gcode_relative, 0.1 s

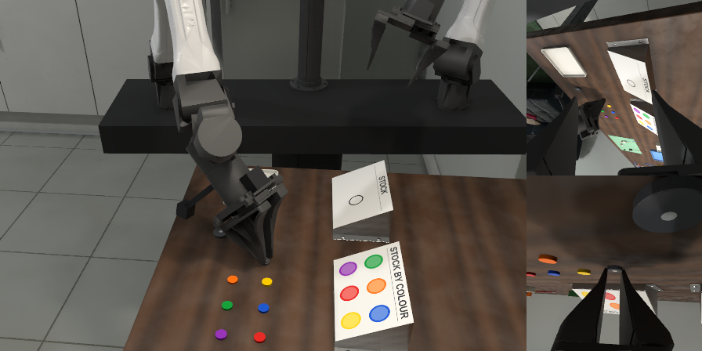R 496 -97 14, 43 59 -68, -81 59 -1, 14. L 212 125 191, 34 -39 -85, 29 91 -30, 75. Camera 1092 -85 539, -84 -2 -54, -2 100 -1

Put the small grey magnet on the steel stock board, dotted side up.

T1 G91 G1 X-1.4 Y-0.1 Z1.3 A0.1 B0.6 C-0.6 S10.7
